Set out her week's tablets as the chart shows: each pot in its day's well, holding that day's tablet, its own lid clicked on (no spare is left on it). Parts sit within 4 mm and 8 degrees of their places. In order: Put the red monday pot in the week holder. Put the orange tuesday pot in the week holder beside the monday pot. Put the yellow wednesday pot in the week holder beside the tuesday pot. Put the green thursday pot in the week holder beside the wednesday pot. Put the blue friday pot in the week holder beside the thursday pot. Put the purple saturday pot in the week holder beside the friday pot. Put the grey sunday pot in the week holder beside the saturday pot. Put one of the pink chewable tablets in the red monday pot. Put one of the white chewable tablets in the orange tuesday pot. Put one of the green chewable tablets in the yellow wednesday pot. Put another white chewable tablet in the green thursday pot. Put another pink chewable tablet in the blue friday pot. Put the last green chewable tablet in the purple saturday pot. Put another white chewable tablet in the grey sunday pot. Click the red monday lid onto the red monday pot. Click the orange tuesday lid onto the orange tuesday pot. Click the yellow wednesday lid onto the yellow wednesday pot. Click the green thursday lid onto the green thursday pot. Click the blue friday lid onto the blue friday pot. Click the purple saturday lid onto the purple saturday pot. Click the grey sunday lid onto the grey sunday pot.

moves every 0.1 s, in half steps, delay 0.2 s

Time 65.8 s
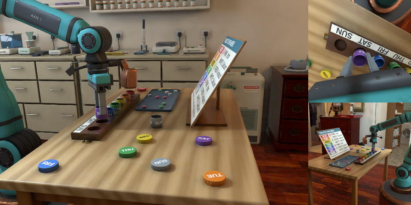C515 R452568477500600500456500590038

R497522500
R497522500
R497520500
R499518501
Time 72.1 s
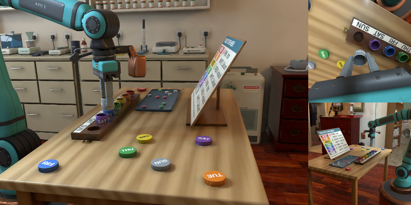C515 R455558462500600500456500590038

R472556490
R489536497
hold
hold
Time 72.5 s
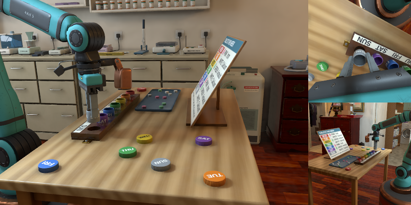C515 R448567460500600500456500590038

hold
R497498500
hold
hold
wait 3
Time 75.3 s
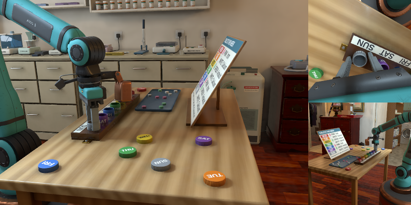C515 R448575460500600500456500590050

R525416558499508499480
R539428588501512499500
R551444610501516499500
R559464625503518500500
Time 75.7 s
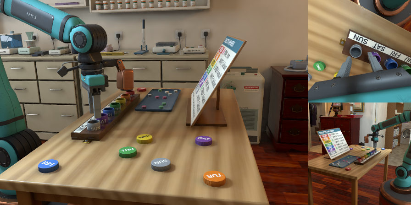C515 R451564467500600499459501591030

R562472632500518500500
R562478635501518499500
R564482636501518499500
R564486636503520500500
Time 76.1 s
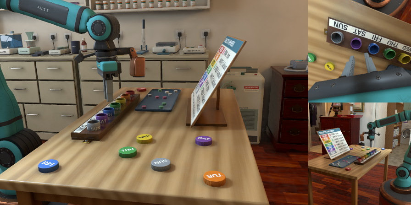C515 R461559487500600499468501595030

R564490636503520500500
R565494638503520500500
R564496636501520499500
R564500636501518499500
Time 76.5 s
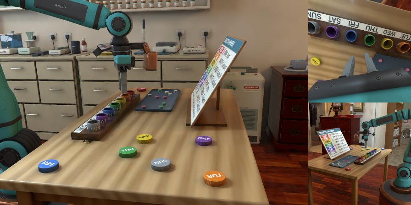C515 R471557508500600499479501598030

R564504636501518499500
R564508636503518500500
R565512638503520500500
R564516636503520500500
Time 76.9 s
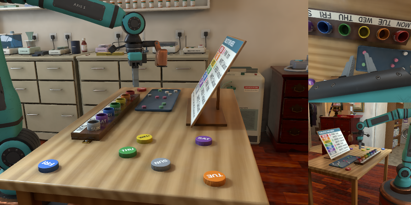C515 R481557529500600499488501599030

R564520636501520499500
R562526635501518499500
R561532631501518499500
R553546613501516499500
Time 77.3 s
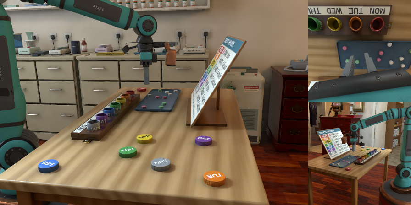C515 R490559548500600499498501600030

R543560590501512499500
R527562559503508500500
R515556532
R506538513
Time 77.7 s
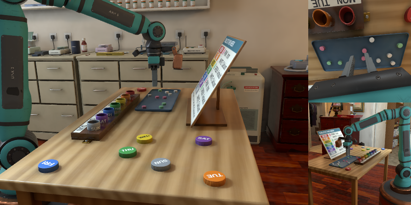C515 R498568566500600499506501600030

R501522504
hold
R499502499
R499500499
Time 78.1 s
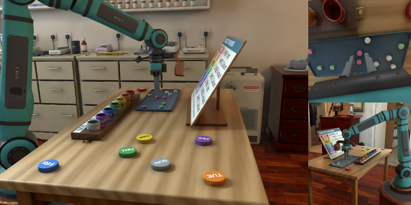C515 R499573568500600500507500600030

hold
hold
hold
R499516499
R499534499
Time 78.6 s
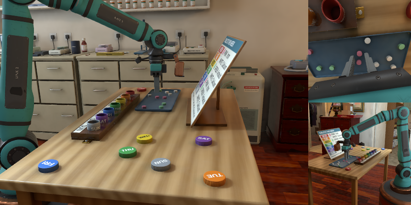C515 R499574568500600500507500600030

R499542499
R499536499
hold
hold
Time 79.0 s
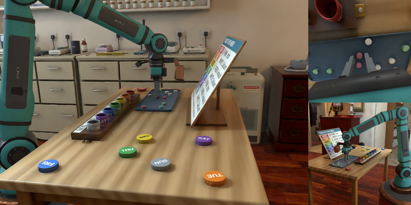C515 R499579568500600500507500600030

hold
hold
R499498499500500500495
hold
R499498499500500500495
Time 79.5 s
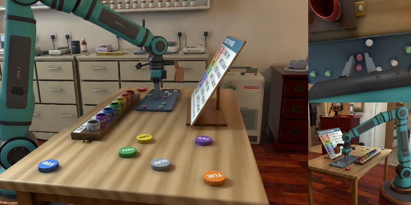C515 R499580568500600500507500600030

hold
R499498499499500499495
hold
R497498500500500500495
